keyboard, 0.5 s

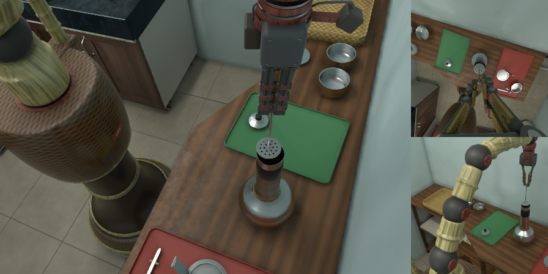R 57 434 339, -3 100 0, -8 0 -100, 11. Base. Camera 930, -11 84 53, 99 13 0

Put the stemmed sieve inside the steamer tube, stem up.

> d3 f26 s1 x4
